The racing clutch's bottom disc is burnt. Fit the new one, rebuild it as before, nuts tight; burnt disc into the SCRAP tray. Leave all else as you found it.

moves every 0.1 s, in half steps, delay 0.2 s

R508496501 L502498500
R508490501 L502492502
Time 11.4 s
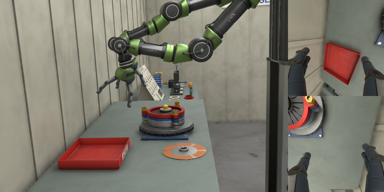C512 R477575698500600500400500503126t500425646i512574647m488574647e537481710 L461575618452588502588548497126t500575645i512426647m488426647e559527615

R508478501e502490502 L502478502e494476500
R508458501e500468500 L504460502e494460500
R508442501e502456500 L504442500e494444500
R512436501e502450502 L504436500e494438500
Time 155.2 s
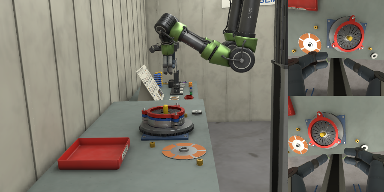C512 R530554675499600495514505599036t500473630i512526631m488526631e612537696 L524554631500600505515495599036t500527629i512474630m488474630e596537590

B521499502
B517499502
L494502502
hold
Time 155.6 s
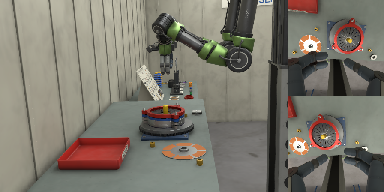C512 R526553676498600495514505599036t500473630i512526631m488526631e606537697 L520553631500600505514495599036t500527629i512474630m488474630e591537591

hold
hold
hold
hold
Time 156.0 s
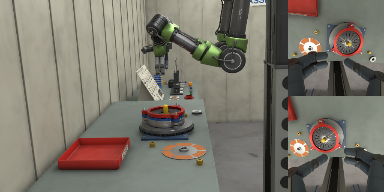C512 R522554676499600495514505599036t500473630i512526631m488526631e604537697 L517554632500600505514495599036t500527629i512474630m488474630e590537591

hold
hold
hold
hold
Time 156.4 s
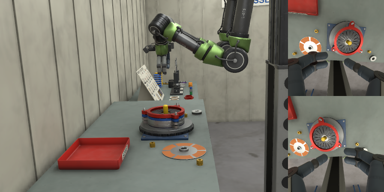C512 R523554676499600495514505599036t500473630i512526631m488526631e604537697 L517554632500600505514495599036t500527629i512474630m488474630e589537591

hold
hold
hold
hold
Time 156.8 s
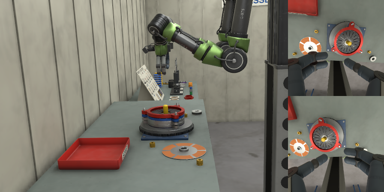C512 R523554676499600495514505599036t500473630i512526631m488526631e604537697 L517553632500600505514495599036t500527629i512474630m488474630e589537591

R500506500 L500506500
R502516500e500516500 L502516500e500516500
R506530500e500532500 L506530500e500532500
R506544500e498548500 L506544500e498548500
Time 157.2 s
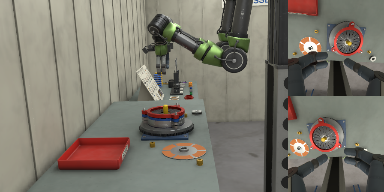C512 R523554676499600495514505599036t500473630i512526631m488526631e604537697 L517554632500600505514495599036t500527629i512474630m488474630e589537591

R504556500e500554500 L504556500e500554500
R502564500e502556500 L500564500e502556500
R500562500e502556500 L500562500e500556500
R502562500e502556500 L500562500e502556500
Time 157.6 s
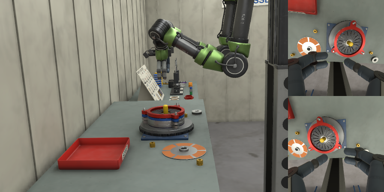C512 R523560676499600495514505599036t500473630i512526631m488526631e604543697 L518560632500600505514495599036t500527629i512474630m488474630e590543591

R502556500e498556500 L502556500e500556500
R502554500e498556500 L504554500e498556500
R502554500e498556500 L504554500e498556500
R502554500e498556500 L502554500e498556500
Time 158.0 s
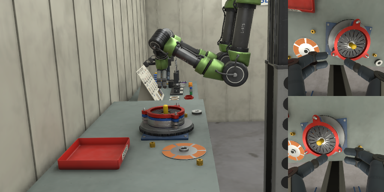C512 R523571676499600495514505599036t500473630i512526631m488526631e605552697 L517570632500600505514495599036t500527629i512474630m488474630e590552591

R502556500e498556500 L502554500e498556500
R502554500e498556500 L502554500e498556500
R502554500e498556500 L502554500e498556500
R502552500e498556500 L502554500e498556500
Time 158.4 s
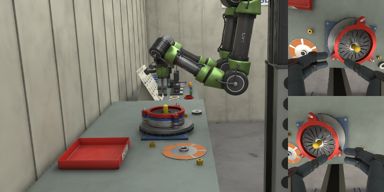C512 R523580676499600495514505599036t500473630i512526631m488526631e605561697 L517579632500600505514495599036t500527629i512474630m488474630e590561591

R502554500e498556500 L502554500e498556500
R502554500e498556500 L502554500e498556500
R502548500e496556500 L502548500e494556500
R502536500e492550501 L502536500e492550503
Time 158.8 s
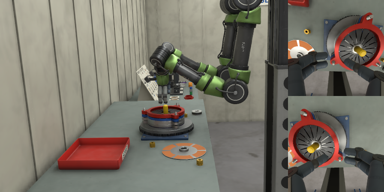C512 R523588676499600495514505599036t500473630i512526631m488526631e605570697 L517588632500600505514495599036t500527629i512474630m488474630e590570591

R502520500 L502520500
hold
hold
hold
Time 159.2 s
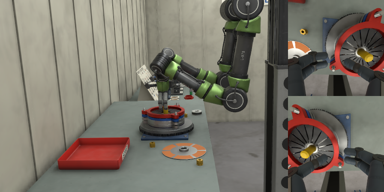C512 R523595676499600495514505599036t500473630i512526631m488526631e604578697 L517595632500600505514495599036t500527629i512474630m488474630e589578591

R504520500 L502520502
R504538502 L500538504
R504544504 L500546504
R504540504 L502540504
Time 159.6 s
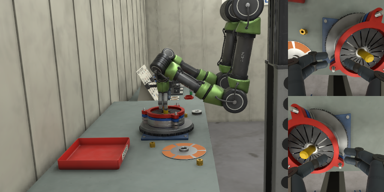C512 R523596676499600495514505599036t500473630i512526631m488526631e604578697 L517595632500600505514495599036t500527629i512474630m488474630e590578591

R502530502 L502532502
R502528500 L502528500
R502524500500502500500 L502526500
R502524500 L502524500
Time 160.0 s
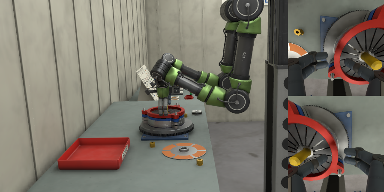C512 R523602676499600495514505599036t500473630i512526631m488526631e607579697 L517602633500600505514495599036t500527629i512474630m488474630e592579590

L502516500
hold
hold
Lt500501501
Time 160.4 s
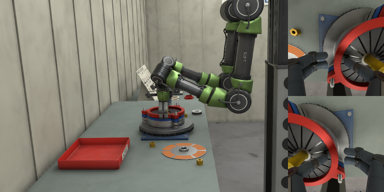C512 R523606676499600495514506599036t500473629i512526631m488526631e608579697 L517606633500600505514495599036t500527629i512474630m488474630e593579590

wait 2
Rt500504501i500495500m500494500 Lt500496501i500505500m500505500
hold
Ri500495500
R502506502t500504501i500495500m500494500 Lt500496501i500505500m500505500
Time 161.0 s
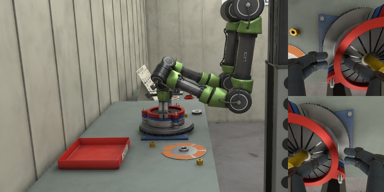C512 R523606676499600494514506599035t500473629i512525631m488525631e608579697 L517606633500600506514494599035t500526629i512475630m488475630e593579590

Rt500504501i500495500m500494500 Lt500496501i500505500m500505500
Rt500504501i500495500m500494500 Lt500496501m500505500
Rt500504501i500495500m500494500 Lt500496501i500505500m500505500
Rt500504501i500495500m500494500 Lt500496501i500505500m500505500
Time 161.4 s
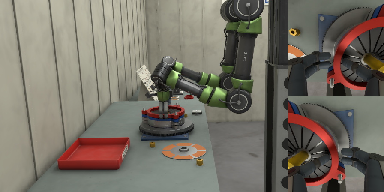C512 R523606676499600494514506599023t500478629i512519631m488517631e608579697 L517606633500600506514494599024t500522629i512481630m488481630e593579590

Rt500504501i500495500m500494500 Lt500496501m500505500
Rt500504501i500494500m500494500 Lt500496501i500505500m500505500
Rt500504501i500494500m500499499 Lt500501501i500505500m500505500
Rt500499501i500494500 Lm500505500
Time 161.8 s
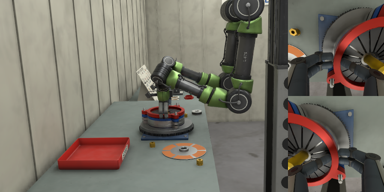C512 R523606676499600494514506599013t500482629i512513631m488511631e608579697 L517606633500600506514494599014t500517629i512486630m488487630e593579590

Rt500503499i500497498m500495497 Lt500497499i500502499m500502499
Rt500512493i500490493m500488493 Lt500488493i500507495m500508495
Rt500519486i500485488m500483489 Lt500480487i500513492m500513491
Rt500520485i500483488m500482489 Lt500479485i500515490m500516489
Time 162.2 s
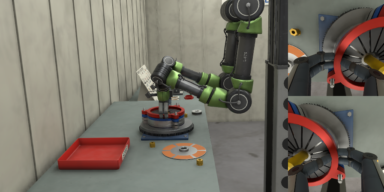C512 R523606676499600494514506599010t500483629i512510632m488510631e608579697 L517606633500600506514494599010t500517629i512490630m488490631e593579590

Rt500520486 Lt500480486i500515491
Rt500519487
hold
hold
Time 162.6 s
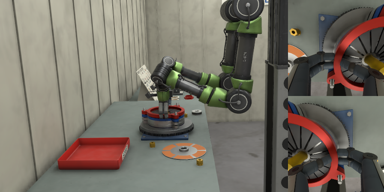C512 R523606676499600495515505599008t500485627i512509631m488509630e608579697 L517606633500600505514495599008t500515627i512490630m488490630e593579590

R502494500 L502494500
R502484500 L502484500
R502468500 L502468500
R502452498 L502452500
R504446498 L504444500
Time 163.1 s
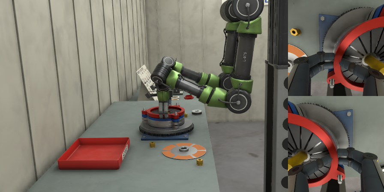C512 R523606676499600496515504599008t500485627i512509631m488509630e608579697 L517606633500600504514496599008t500515627i512490630m488490630e593579590

R504446498 L504444502
R502450498 L502450502
R500452498 L500454502
R492458501 L490460503
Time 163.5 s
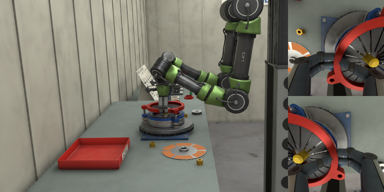C512 R523599676499600496515504599008t500485627i512509631m488509631e606579697 L517598633500600504514496599008t500515627i512490630m488490630e591579591

R478464502 L478466504
R450476506 L452476508t500481487i500516490
R423486510 L423484512
R393492514 L395492516
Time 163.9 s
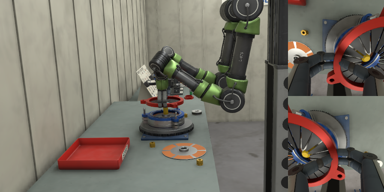C512 R522592676499600496515504599008t500485627i512509631m488509631e601578697 L516592633500600504514496599008t500514627i512490630m488490630e586578592

R373494518 L373494520
R363496521 L363496523
R359494521i500483487 L359494523
R359494521 L359494523
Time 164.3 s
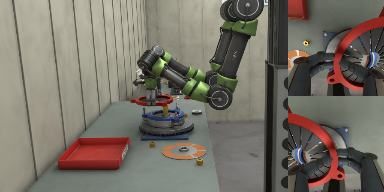C512 R507591678500600496515504599008t500485627i512509631m488509631e587575697 L501591635501600504514496599008t500514627i512490630m488490630e573575595

R357494519 L357494521m500517488
R359500519 L359500521
R365514519 L365514521
R395548514 L395548518
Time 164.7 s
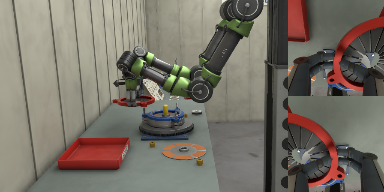C512 R484591682500600496515504599008t500485627i512510631m488509631e568566699 L478591638501600504514496599008t500514627i512490630m488490630e554566599

R429586510 L431586511
R464616505 L466616507
R488626501 L488626503
R500620500 L500620502
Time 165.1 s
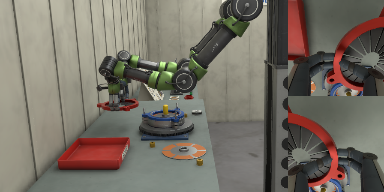C512 R465598685500600496515504599008t500485627i512510631m488509631e554556700 L459598641501600504514496599008t500514627i512490630m488490630e540556602

R504606498 L504606502
R504580498 L504582502
R504558498 L504560502t500482488
R504540498 L504540502
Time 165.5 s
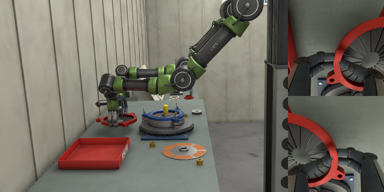C512 R463617685500600496515504599008t500485627i512509631m488509631e553554700 L457617641501600504514496599008t500514627i512490630m488490630e539554602

R504528498 L504528502
R504522498 L504522500
R504520498 L504520500
hold
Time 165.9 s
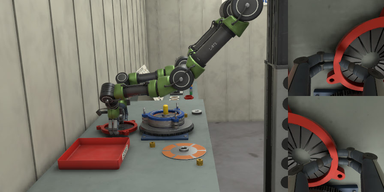C512 R463625685500600496515504599008t500485627i512510631m488509631e552553700 L457625641501600504514496599008t500514628i512490630m488490630e538553602

L504506502
hold
Rt500519488i500482486m500483490
hold
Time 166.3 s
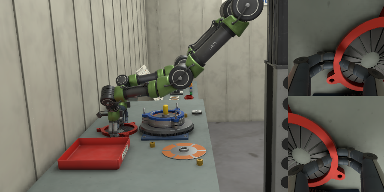C512 R463629685499600496515504599008t500485627i512509631m488509631e551552700 L457629641500600504514496599008t500514628i512490630m488490630e537552602

hold
R504504498t500510495i500490494m500491496 L504504502t500490495i500509495m500510494
Rt500500499i500499500m500499500 Lt500500501i500501500m500501500
Rt500498500i500501500m500501500 Lt500502500i500499500m500499500
Rt500497500i500503500m500503500 L506504500t500503500i500497500m500497500
Rt500496500i500504500m500504500 Lt500504500i500496500m500496500
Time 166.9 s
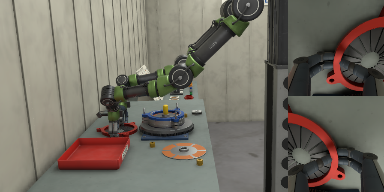C512 R463628685499600495515505599009t500484628i512510631m488510631e550552700 L457629641500600505514495599009t500515628i512489630m488489631e537552603

Rt500491501i500512500m500512500 Lt500509501i500489500m500489500
Rt500485502i500516499m500518499 Lt500515502i500487500m500487500
R506502502t500484502i500517499m500518499 Lt500517502
Rt500486502i500510499m500512499 Lt500515502
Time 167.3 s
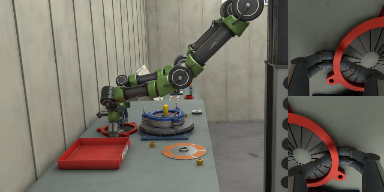C512 R463629685499600495515505599017t500480627i512515631m488514631e550552701 L457629642500600505514495599017t500518627i512484630m488484631e537552602

Rt500490502i500502500m500501500 Lt500511502
Rt500493502i500497501m500497501
Rt500496502m500496501 Lt500504502
Rt500499502 Lt500501502
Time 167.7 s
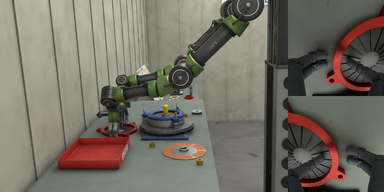C512 R463629685499600494514506599048t500465629i512529630m488531630e550552701 L457629642500600506514494599043t500534629i512474630m488474631e537552602

Rt500500502i500499500m500498500 Lt500500502
Rt500501501m500499500 Lt500498501
Rt500502501 Lt500497501
Rt500503501 Lt500497501
Rt500504500 Lt500496501
Rt500505500 Lt500496500
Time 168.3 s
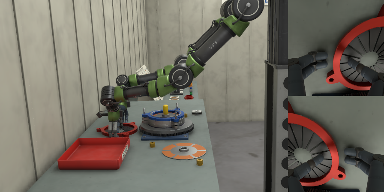C512 R463628685498600494514506599046t500464630i512526631m488526631e550552701 L457628642500600506514494599044t500535630i512474630m488474631e537552602

Rt500505500 Lt500495500
Rt500504500
Rt500504500 Lt500496500
hold
Rt500503500
R506496502 L504496498t500498500
R506478502t500501499 L504478498
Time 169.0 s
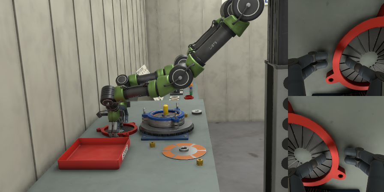C512 R463628684498600494514506599040t500469630i512526631m488526631e550552701 L457628642500600506514494599038t500529630i512474630m488474631e537552602

R506452504 L504452496
R504424504 L504422496
R509412515t500502500 L505412482t500499500
R513414535 L501414462
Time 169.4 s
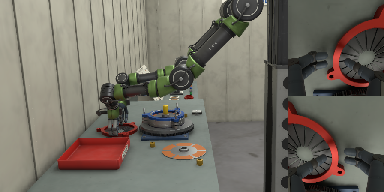C512 R463624685499600495514506599038t500471629i512526631m488526631e552553701 L457624642500600505514495599037t500528630i512474630m488474631e538553602

R512432553 L496432446
R511456561 L493456438
R510478551 L494478448
R507490534 L497490466
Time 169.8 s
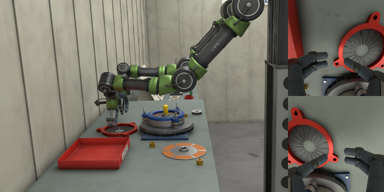C512 R464612690498600495515505599037t500473629i512526631m488526631e554555702 L457612636500600505514495599036t500527630i512474630m488474631e540555600

hold
hold
hold
hold
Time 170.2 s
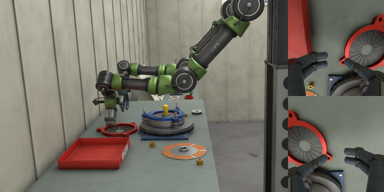C512 R465610696499600495514505599036t500473629i512526631m488526631e555555705 L456610631500600505514495599036t500527630i512474630m488474631e539555597

Lt500501500
Lt500506506i500494506m500494506
Lt500521514i500480514m500480514
Lt500537516i500463516m500463516
Lt500537510i500460509m500460509
hold
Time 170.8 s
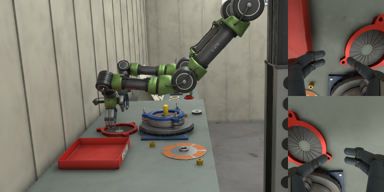C512 R465610696499600495514505599036t500473629i512526631m488526631e555555705 L456610630500600505514495599062t500540640i512461641m488461641e539555597

Lt500514499i500487499m500487499
hold
hold
hold
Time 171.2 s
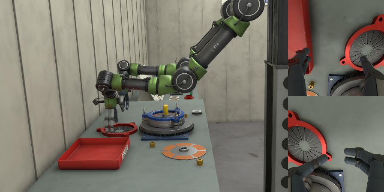C512 R465610696499600495514505599036t500473629i512526631m488526631e555555705 L456610630500600505514495599126t500573646i512426646m488426647e539555597

Rt500494507i500506506m500505506
Rt500479515i500520514m500520514
Rt500463516i500537516m500537516
Rt500463510i500540509m500540509
Ri500527502
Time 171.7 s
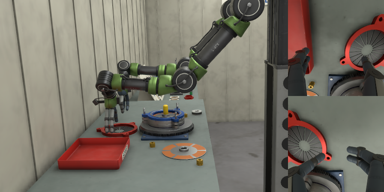C512 R465610696499600495514505599051t500465637i512533638m488533638e555555705 L456610630500600505514495599126t500575646i512426646m488426647e539555597

Rt500486499i500513499m500513499
hold
hold
R502480500t500504500i500496500m500495500 L502480500t500496500i500505500m500504500
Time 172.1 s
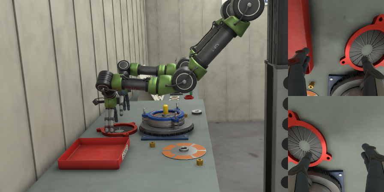C512 R465610696499600495514505599126t500427646i512574647m488574647e555555705 L456610630500600505514495599126t500575646i512426646m488426647e539555597

R502462500t500512500i500488500m500488500 L502462500t500488500i500513500m500512500
R504446500i500489500m500488500 L504446500i500512500m500512500
R506440500t500510499i500489499m500489499 L506440500t500490500i500512500m500511500
R512438497t500510499i500489499m500489499 L512440499t500490500i500512500m500511500
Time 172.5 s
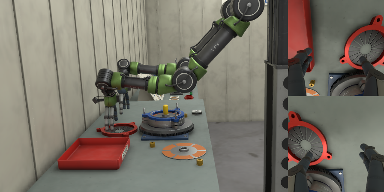C512 R465607696499600495514505599116t500433646i512566647m488565647e555555705 L456607630500600505514495599116t500567646i512435647m488434647e539555597

R516440495t500511500i500489500m500489500 L516440501t500489500i500512500m500511500
R523444492t500512500i500488500m500487500 L526444502t500490500i500512500m500511500
R531450490498500500500t500512500i500487500m500487500 L534448501502502500500t500490500i500512500m500511500
R541458485t500511500i500488500m500488500 L542458503t500490500i500512500m500511500
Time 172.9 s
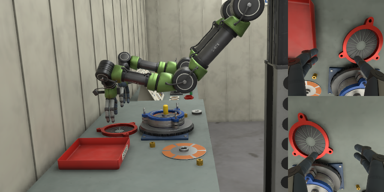C512 R467597695499600495515505599090t500446646i512553646m488552646e555556705 L457597630500600505514495599090t500555646i512449647m488447647e540556597

R549466482t500512500i500488500m500488500 L550466502t500490500i500512500m500511500
R553476480t500512500i500488500m500488500 L556476504500500498500t500489500i500512500m500512500
R557482479t500512500i500488500m500488500 L558482503t500489500i500512500m500512500
R557490479i500493500m500498500 L560490503t500488500i500505500m500512500
